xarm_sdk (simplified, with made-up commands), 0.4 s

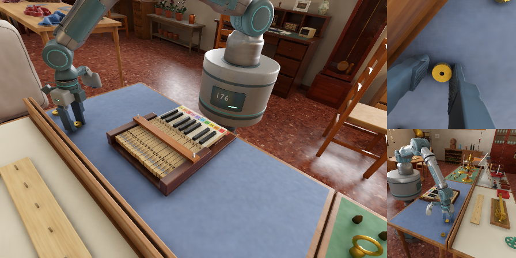R 518 -470 733, 0 0 -100, -98 -20 0, 36. Base. Camera 920 119 1196, -76 -25 -60, -39 92 10
arm.set_servo_cartesian([518.1, -469.6, 733.0, -179.9, -0.2, -78.6])
arm.set_gripper_position(340)
base.move(0.0, 0.0, 0.0)

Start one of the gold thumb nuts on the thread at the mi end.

arm.set_servo_cartesian([518.1, -469.6, 732.8, -179.9, -0.2, -78.6])
arm.set_gripper_position(0)
base.move(0.1, 0.0, 0.0)
